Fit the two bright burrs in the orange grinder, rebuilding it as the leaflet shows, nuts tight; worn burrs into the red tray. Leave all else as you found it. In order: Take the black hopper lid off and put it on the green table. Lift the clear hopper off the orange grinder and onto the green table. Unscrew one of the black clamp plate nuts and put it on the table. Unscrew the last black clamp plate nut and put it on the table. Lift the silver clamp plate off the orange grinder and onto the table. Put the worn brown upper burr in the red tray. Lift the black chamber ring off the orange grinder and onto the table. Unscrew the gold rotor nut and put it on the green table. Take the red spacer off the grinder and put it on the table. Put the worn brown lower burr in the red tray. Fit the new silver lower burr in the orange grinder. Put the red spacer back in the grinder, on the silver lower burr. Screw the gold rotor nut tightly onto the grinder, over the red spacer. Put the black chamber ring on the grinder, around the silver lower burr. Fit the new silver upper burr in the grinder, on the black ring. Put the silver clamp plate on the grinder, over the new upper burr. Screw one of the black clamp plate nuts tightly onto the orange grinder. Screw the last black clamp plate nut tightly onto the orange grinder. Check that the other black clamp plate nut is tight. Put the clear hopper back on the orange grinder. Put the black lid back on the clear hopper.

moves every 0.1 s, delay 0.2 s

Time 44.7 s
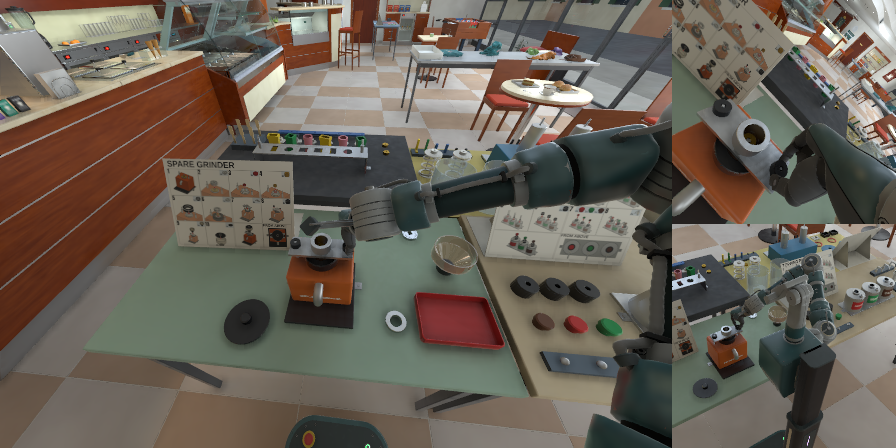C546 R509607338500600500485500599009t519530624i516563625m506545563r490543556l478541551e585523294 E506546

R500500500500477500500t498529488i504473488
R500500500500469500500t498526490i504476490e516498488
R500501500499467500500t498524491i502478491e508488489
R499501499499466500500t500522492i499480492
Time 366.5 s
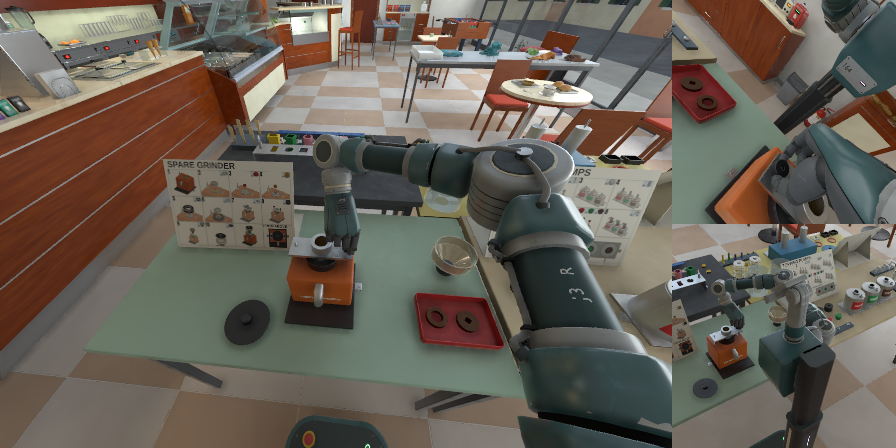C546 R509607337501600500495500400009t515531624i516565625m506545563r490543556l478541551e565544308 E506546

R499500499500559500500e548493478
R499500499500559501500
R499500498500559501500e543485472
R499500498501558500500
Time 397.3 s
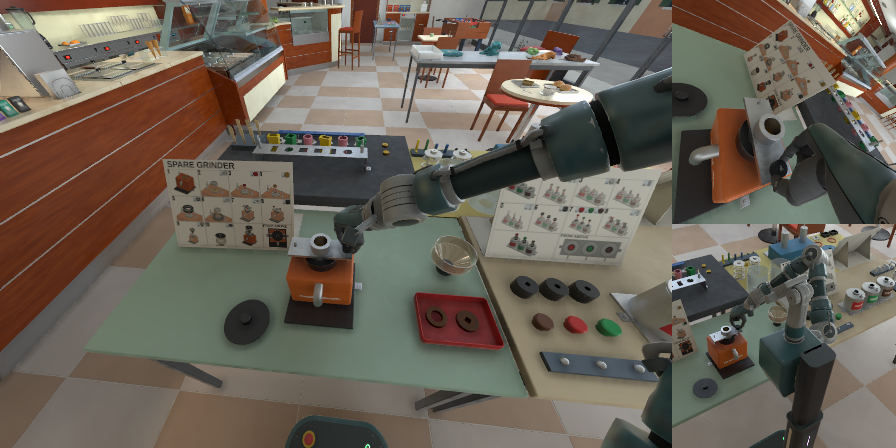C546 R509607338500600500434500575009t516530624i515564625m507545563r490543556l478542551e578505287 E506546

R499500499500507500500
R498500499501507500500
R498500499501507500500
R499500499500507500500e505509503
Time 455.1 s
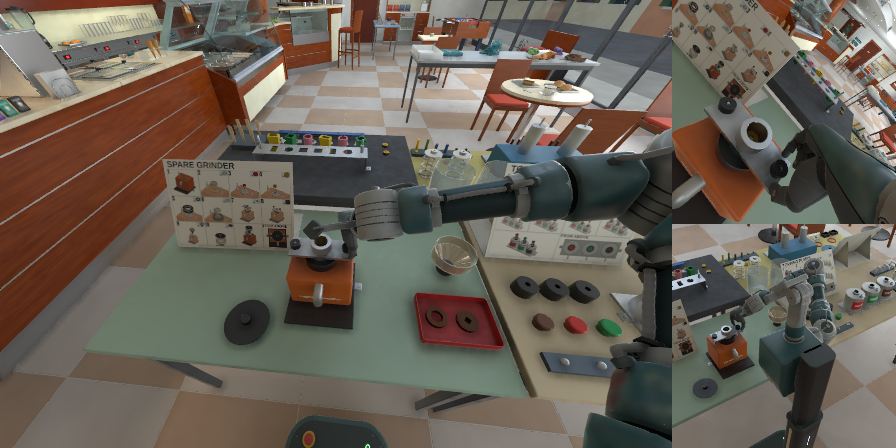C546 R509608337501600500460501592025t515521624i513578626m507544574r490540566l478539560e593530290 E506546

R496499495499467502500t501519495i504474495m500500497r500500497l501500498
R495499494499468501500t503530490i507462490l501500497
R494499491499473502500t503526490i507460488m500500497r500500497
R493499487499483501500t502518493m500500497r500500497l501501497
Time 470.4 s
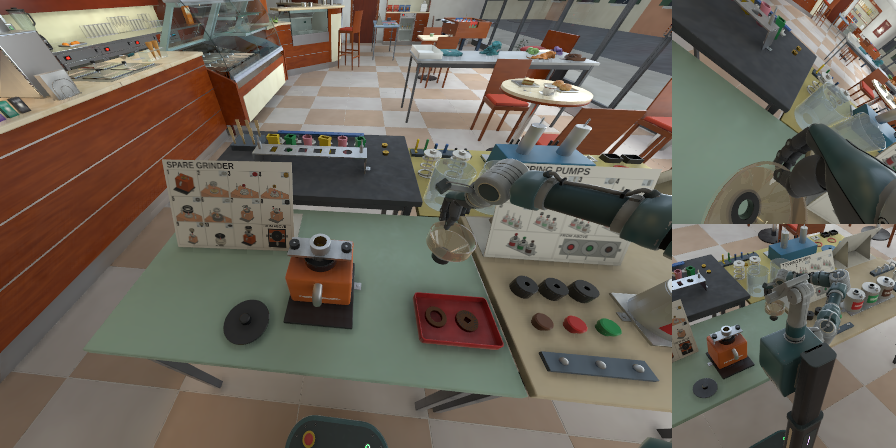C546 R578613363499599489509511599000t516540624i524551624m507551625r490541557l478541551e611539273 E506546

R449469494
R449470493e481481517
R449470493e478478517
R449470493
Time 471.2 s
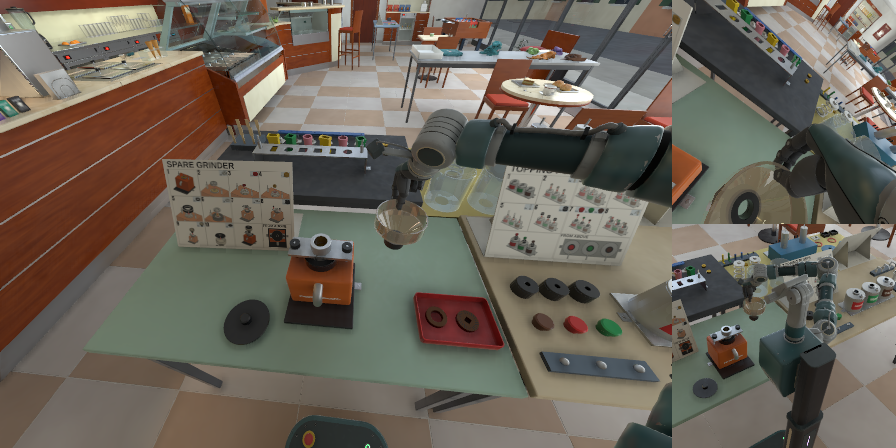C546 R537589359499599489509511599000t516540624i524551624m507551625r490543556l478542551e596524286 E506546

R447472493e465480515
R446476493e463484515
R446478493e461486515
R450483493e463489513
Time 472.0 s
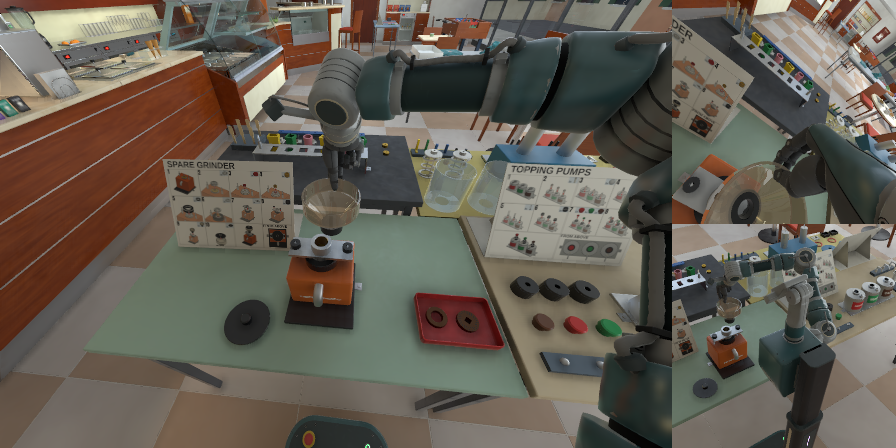C546 R498572354499599489509511599000t516540624i524551624m507551625r490543556l478542551e568512296 E506546

R496517499
R499510498
hold
R499500499
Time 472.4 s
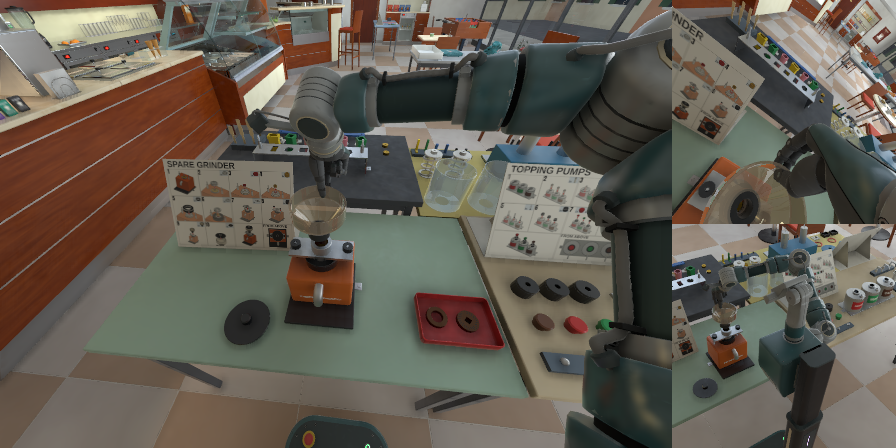C546 R494579354499599489509511599000t516540624i523552624m507551625r490543556l478542551e566514298 E506546

Ri496482491m497477484
hold
hold
hold
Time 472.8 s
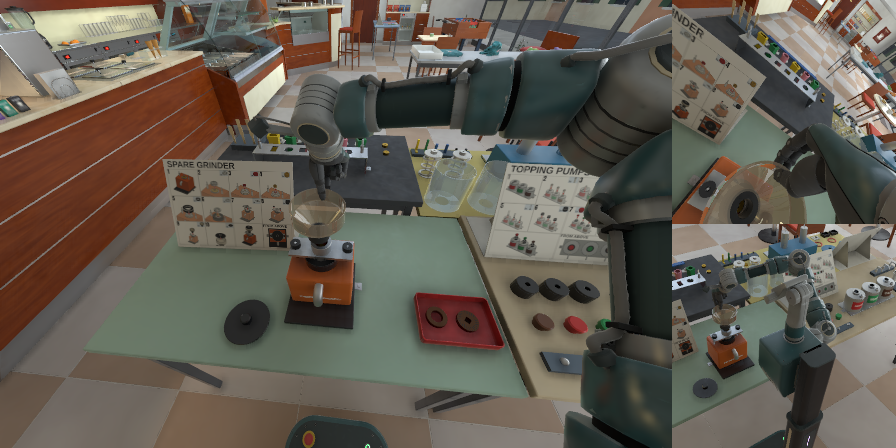C546 R495579354499599489509511599000t515540624i522552624m506551625r490543556l478542551e567515298 E506546

hold
Rt504540476i497480490
hold
hold
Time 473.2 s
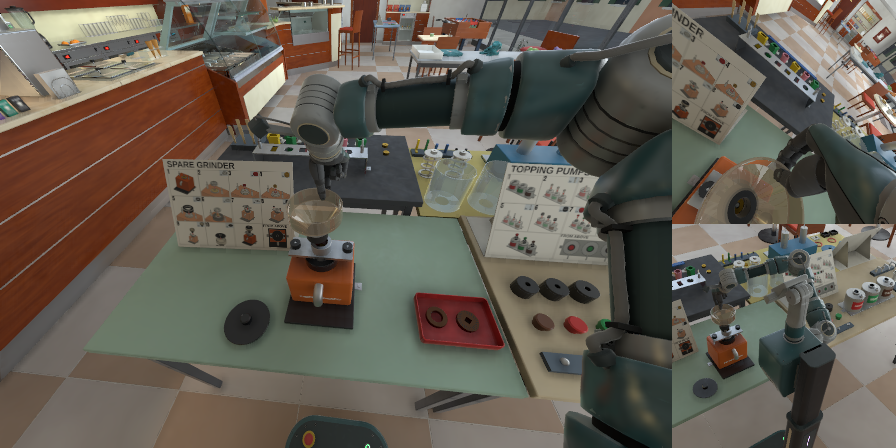C546 R495579354499599489509511599000t516540624i521553625m506550625r490543556l478542551e567515298 E506546

R500500499i495482491
R502500499
R503499498
R503499498
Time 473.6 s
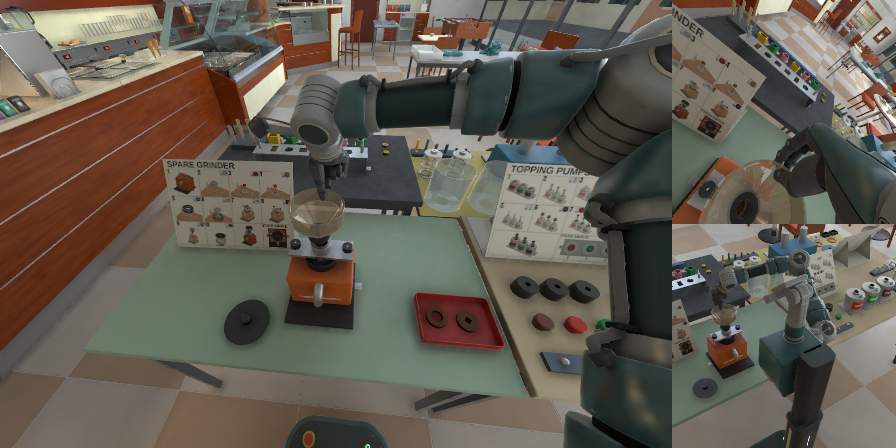C546 R495579354499599489509511599000t516540624i525552625m506550625r490543556l478542551e567515298 E506546

Ri494484492
R500499499
hold
hold
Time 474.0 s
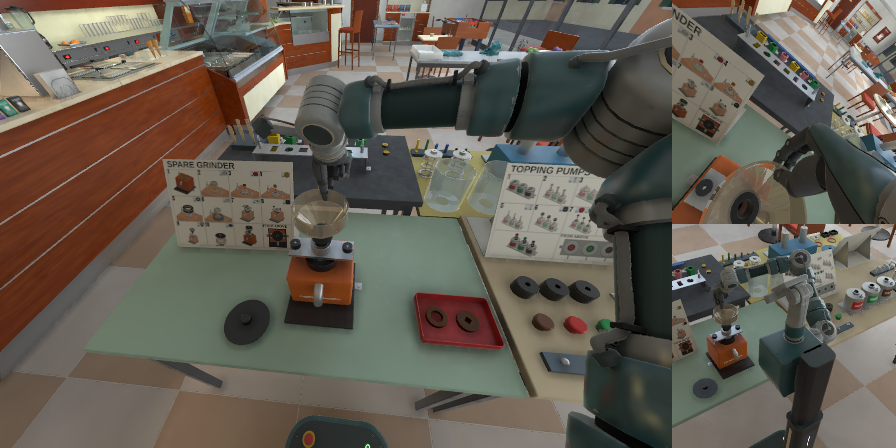C546 R496579354499599489509511599000t516539624i525551624m506550625r490543556l478542551e568515298 E506546

R498500499
R496500499
R496501500
R497503500
R499504499
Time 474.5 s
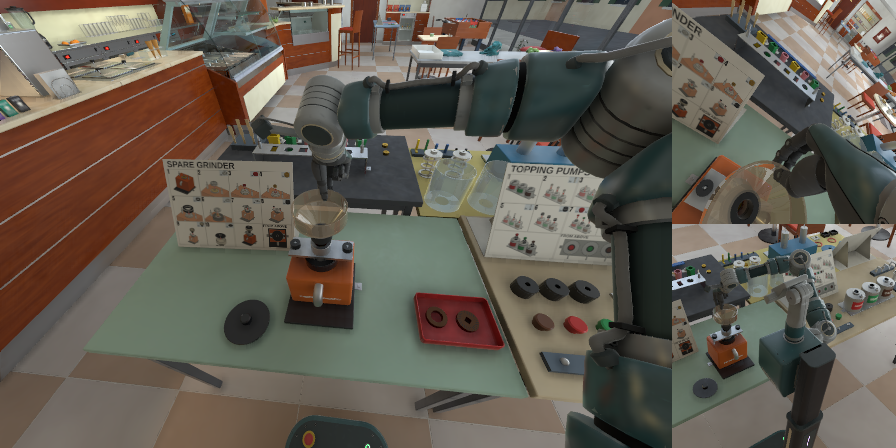C546 R495580354499599489509511599000t516540624i525551624m506550625r490543556l478542551e567515298 E506546

R499505498
R499504499
R499504499
R499504499
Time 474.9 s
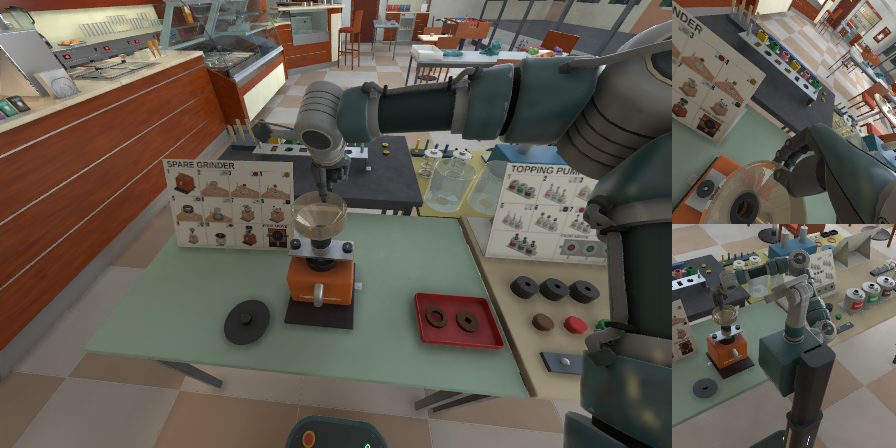C546 R495582354499599489509511599000t516540624i525551624m506550625r490543556l478542551e567516299 E506546

R499504499
R499503499
hold
hold
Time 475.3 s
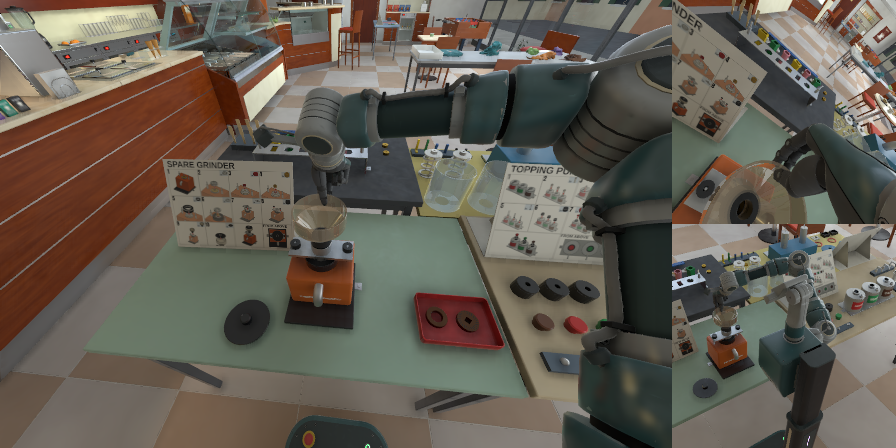C546 R495583354499599489509511599000t516540624i525551624m506550625r490543556l478542551e567517299 E506546

hold
R499500499t501522490i496491496m499487492
Rt500501500i500499500m500499500
Rt500499500i500501500m500501500
Rt500499500i501502500m501502500
Rt500499499i500502499m501502499
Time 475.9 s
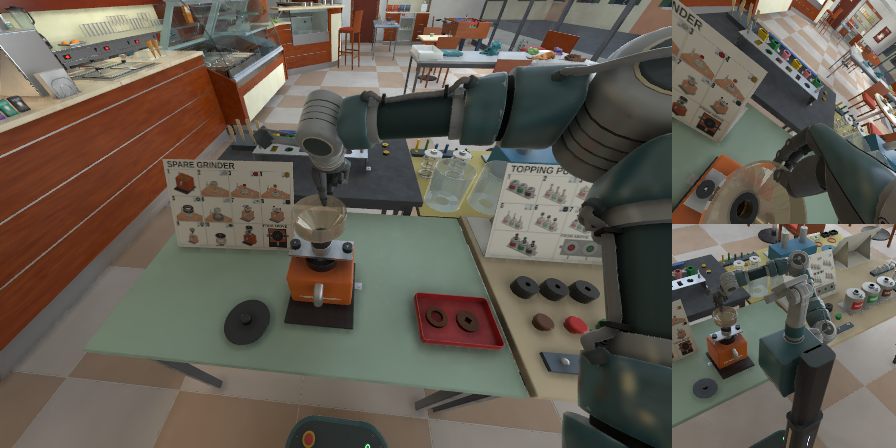C546 R495584354499599489509511599000t515538624i525552625m505551625r490543556l478542551e567517299 E506546

Rt500499500i500503500m500503500
Rt500492500i500509500m500511500r500499504l500499503
Rt500485500i500514501m500516501
Rt500479499i500518501m500519500r500498507l501498506
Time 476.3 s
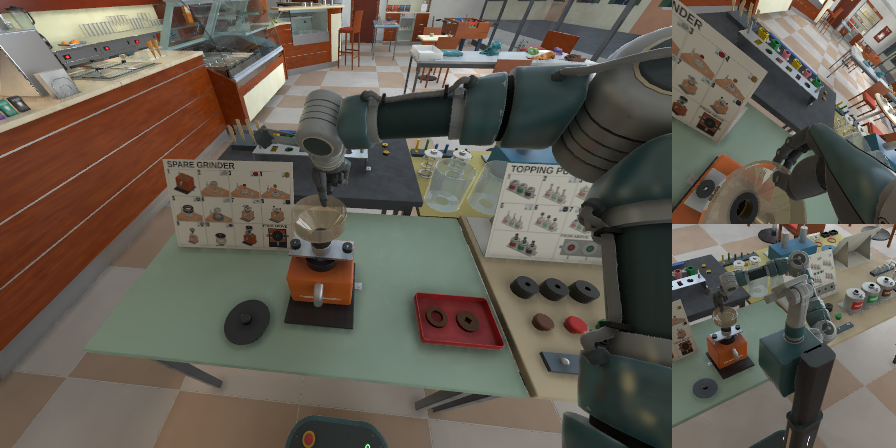C546 R495584354499599489509511599003t516536624i525554624m506553625r490543556l478542551e567517299 E506546

Rt500482500i499518501m500518500l500499503
Rt500491500r500500503
Rr500500502l500500502
Ri499502500r500500502
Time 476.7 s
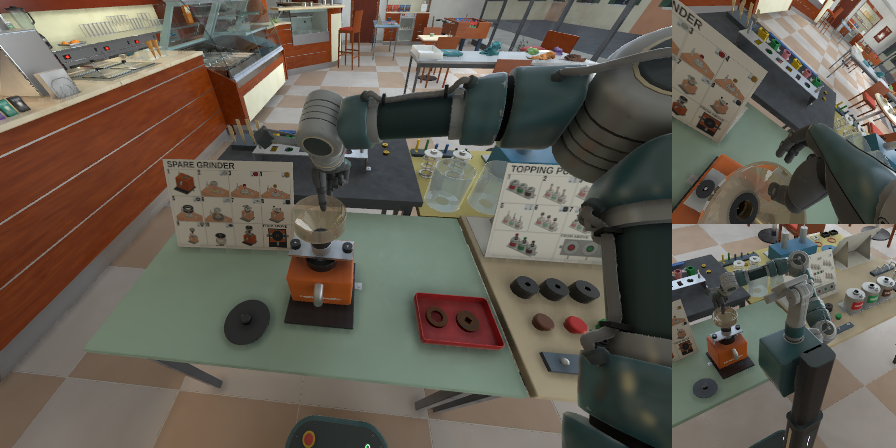C546 R495584354499599489509511599046t515515624i525576626m506576625r490541563l478540556e567517299 E506546

hold
R498494499r500500502l501500502
R498484499r500499501
R498472499e499487494
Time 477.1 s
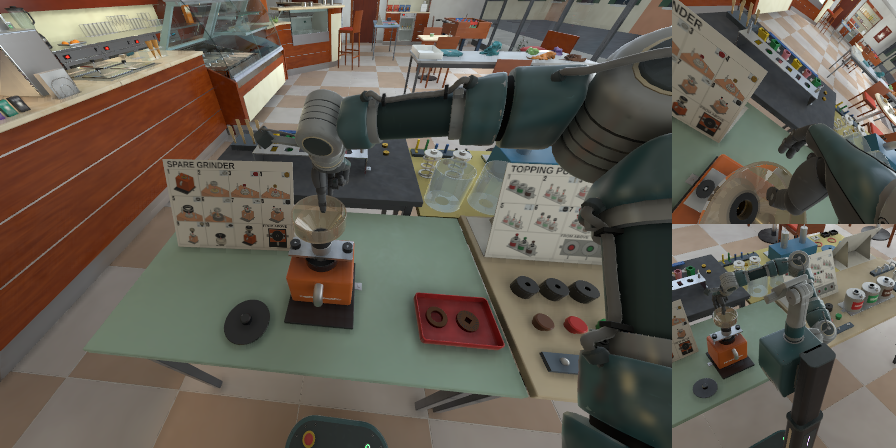C546 R495583354499599489509511599050t515514624i524579626m506580625r490541565l478540558e567517299 E506546

R498463498l500499501e498484492
R493465494e495485493
R486477488
R476492481501501500500
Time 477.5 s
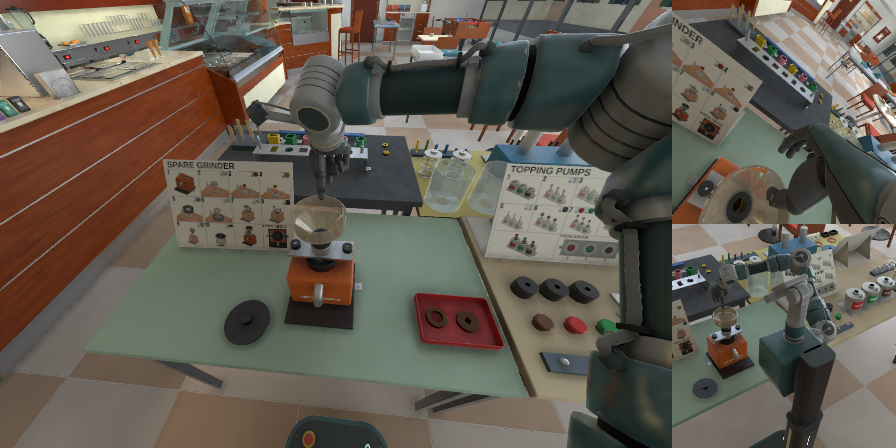C546 R494571353499599489509511599050t515514624i524579626m506580625r490540566l479539560e567511296 E506546

R466504472502501500500
R459510467502500499500
R456513464503499499500e466492502
R458519465503500500500
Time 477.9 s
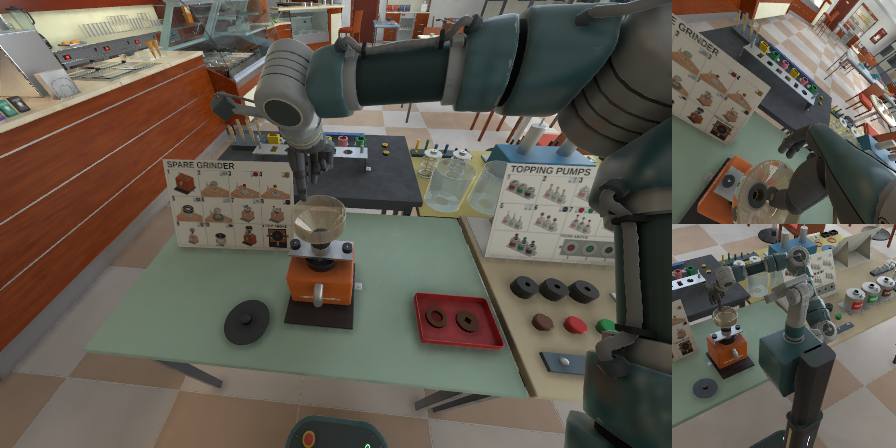C546 R482570344499600491510509599050t515514624i524579626m506580625r490540566l479539560e558508297 E506546

R462527468502500500500
R467535472502500500500e467515512
R470542474502500500500e471532520
R473546477502500500500e475549525
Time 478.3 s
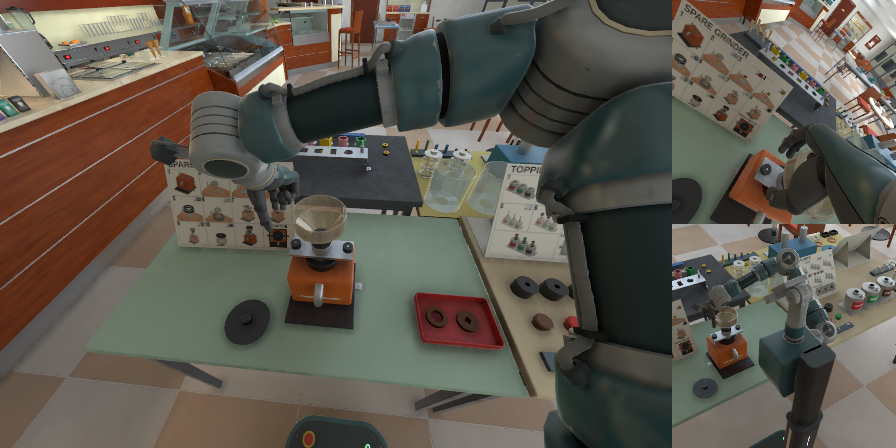C546 R467581331500600495510505599050t515514624i524579626m506580625r490540566l479539560e544509299 E506546

R476548479e477559525
R478549481501500500500e479566522
R480550482502500500500e479567516
R480551483e480570510
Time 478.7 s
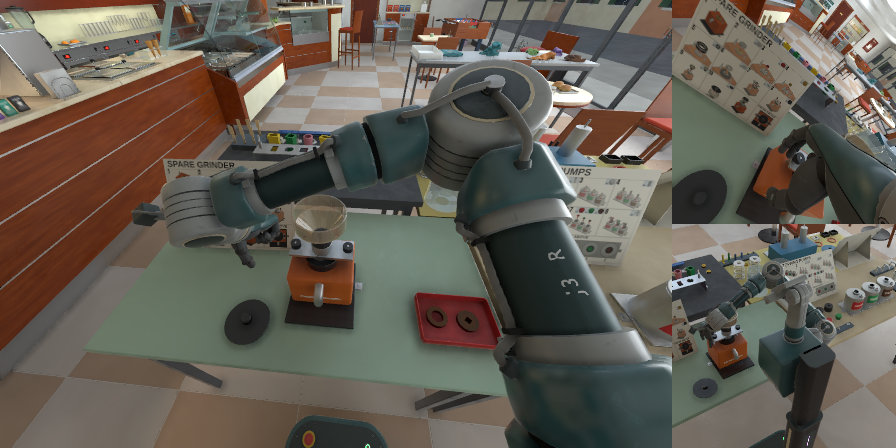C546 R457600323500600496510504599050t515514624i524579626m506580625r490540566l479539560e534531309 E506546

R481551483
R481551483501500501500
R481551484502500501500e486577492
R482548484e489590486
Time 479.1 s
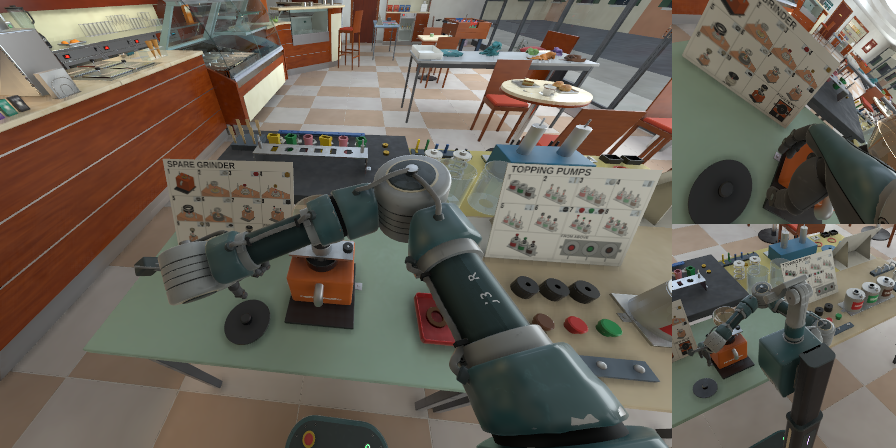C546 R449621317500600498510502599050t515514624i524579626m506580625r490540566l479539560e525553310 E506546

R485545485e490576481
R487535489e490547483
R491525491e493535485
R496514495501500500500e498522490
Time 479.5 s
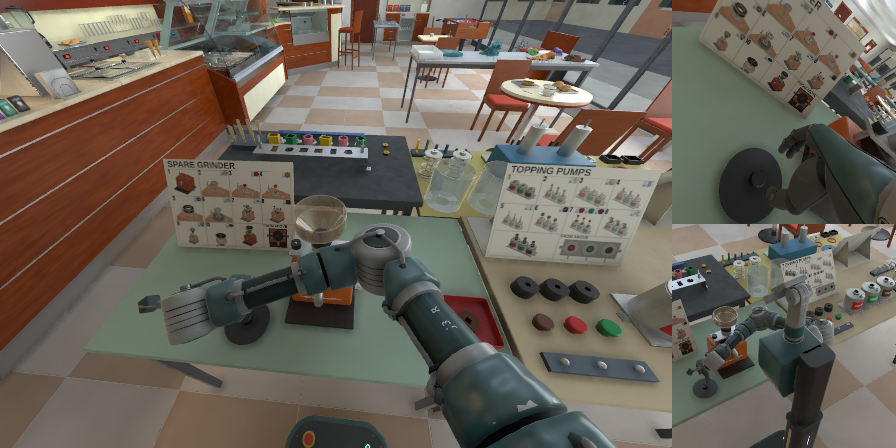C546 R442639311500600499510501599050t515514624i524579626m506580625r490540566l479539560e520583304 E506546

R499506498
hold
hold
hold
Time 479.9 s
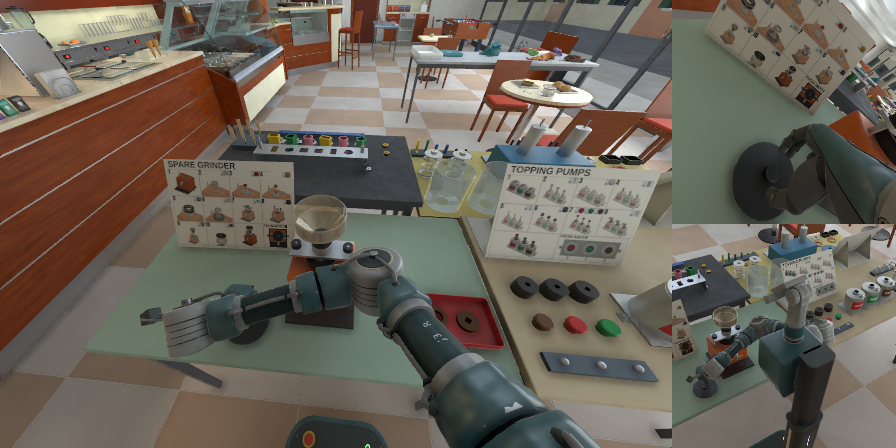C546 R441644310500600499510500599050t515514624i524579626m506580625r490540566l479539560e519589302 E506546

hold
hold
R501499499
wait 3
R500501500
R501503500e503507498
R501505499e504511496
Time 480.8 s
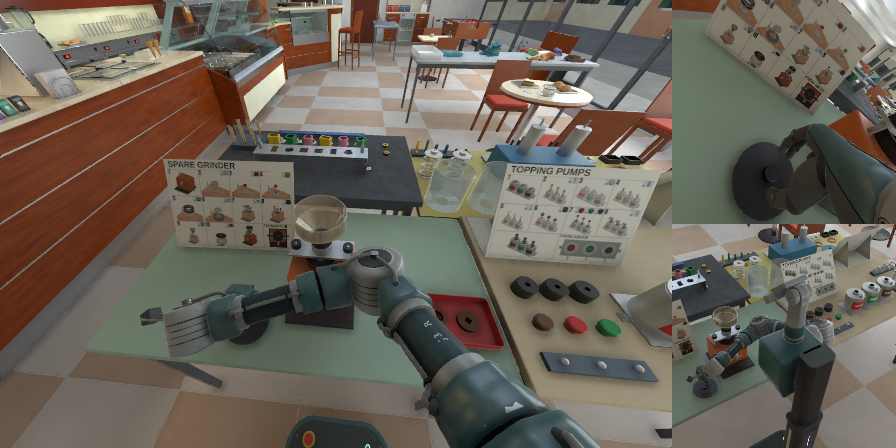C546 R441643311500600499510500599050t515514624i524579626m506580625r490540566l479539560e520589302 E506546

R501505499e503512495
R500505499e503511495
R500505499501500501500e503511495
R500505499e502510495
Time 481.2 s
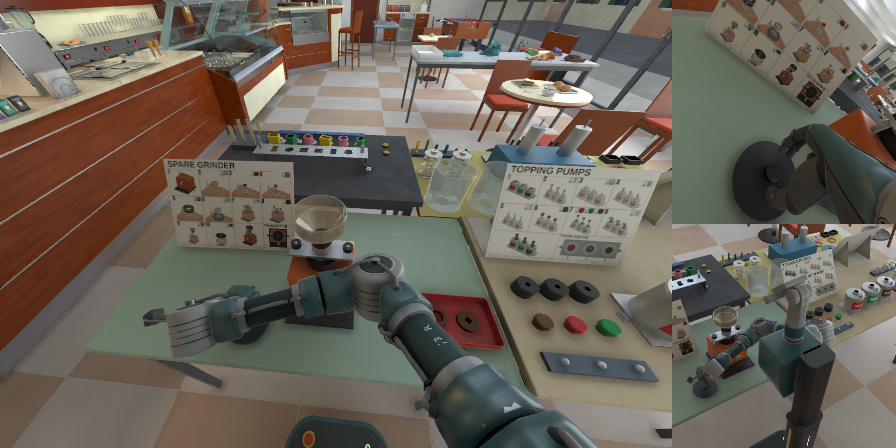C546 R442645311500600499510501600050t515514624i524579626m506580625r490540566l479539560e521593300 E506546

R500504499e502510494
R500504499e501510494
R500505499e501510494
R500505500e501510494
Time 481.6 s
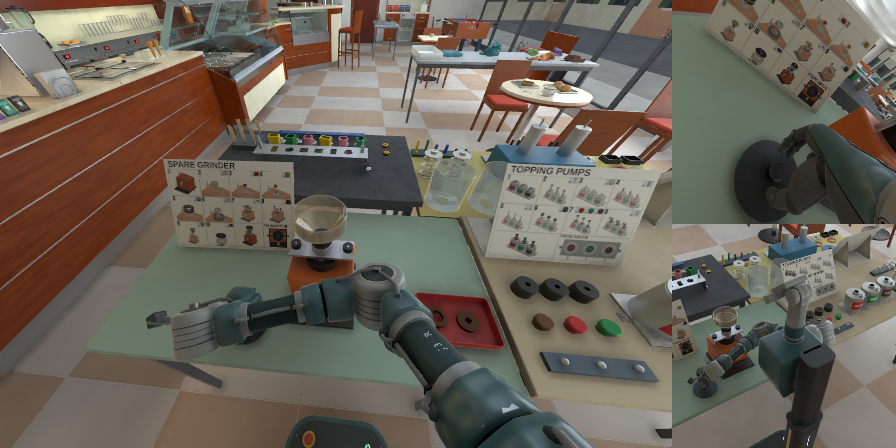C546 R442648310500600500510500600050t515514624i524579626m506580625r490540566l479539560e521598298 E506546

R500505499e501510494
R500505499e501510494
R500505499e501510494
R500503500e501507495
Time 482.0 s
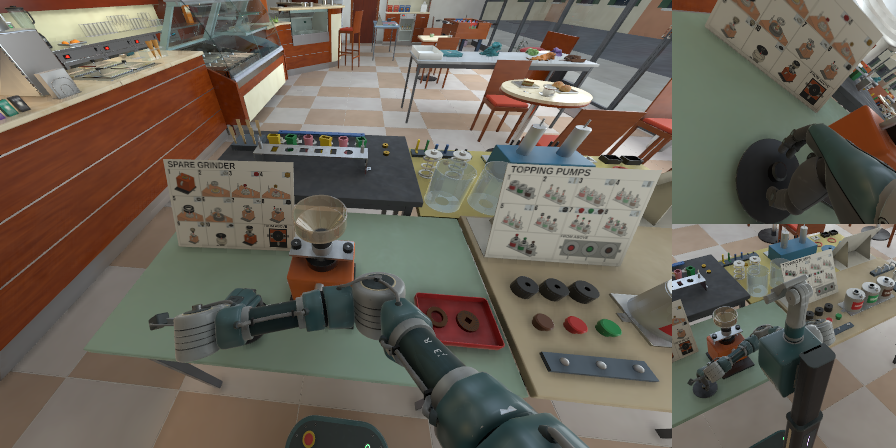C546 R442650310500600500510500600050t515514624i524579626m506580625r490540566l479539560e522602295 E506546

hold
hold
hold
R501500498t500506500i500494500m500495500e501504498
Rt500511500i500488500m500489500e502506496
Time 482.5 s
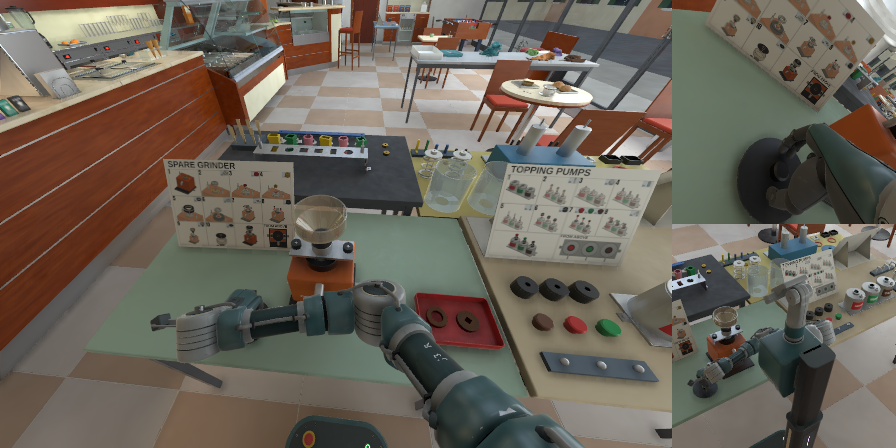C546 R442651311500600500510500600050t515514624i524579626m506580625r490540566l479539560e522603294 E506546

R501500498t499512500i500487500m500488500
Rt499511500i500487500m500488500
Rt500510500i500493500m500490500
Rt500505500i500494499m500495500
